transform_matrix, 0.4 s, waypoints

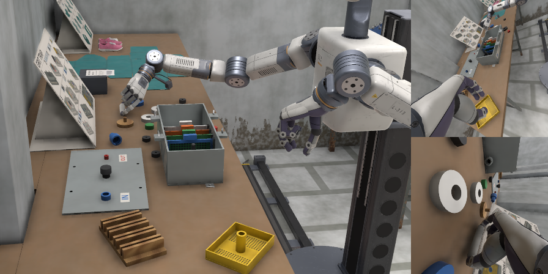R 738 -404 21, 71 -1 -71, 1 100 0, 50, tips 16 1 125, 15 88 125, 6 45 63, -10 43 55, -22 42 51. L 381 480 250, 0 0 -100, -65 76 0, 24, tips 15 -28 124, 24 -66 125, 6 -66 125, -10 -40 66, -21 -39 60. Base. Camera 792 1525 752, -17 -90 -40, -98 18 3
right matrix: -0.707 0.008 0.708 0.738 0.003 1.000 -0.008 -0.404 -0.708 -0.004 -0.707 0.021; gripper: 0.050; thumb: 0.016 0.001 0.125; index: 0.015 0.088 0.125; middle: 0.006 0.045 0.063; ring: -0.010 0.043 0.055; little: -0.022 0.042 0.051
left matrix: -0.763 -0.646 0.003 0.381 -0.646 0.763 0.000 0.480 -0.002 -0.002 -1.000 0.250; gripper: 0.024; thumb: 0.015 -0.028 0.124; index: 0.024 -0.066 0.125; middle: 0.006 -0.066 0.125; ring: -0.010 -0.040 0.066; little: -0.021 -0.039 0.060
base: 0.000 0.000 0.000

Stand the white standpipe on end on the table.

right matrix: -0.706 0.008 0.708 0.739 0.003 1.000 -0.008 -0.402 -0.708 -0.004 -0.706 0.014; gripper: 0.035; thumb: 0.016 0.005 0.125; index: 0.015 0.086 0.126; middle: 0.006 0.045 0.062; ring: -0.010 0.043 0.056; little: -0.021 0.041 0.052
left index: 0.023 -0.067 0.125; ring: -0.010 -0.041 0.065
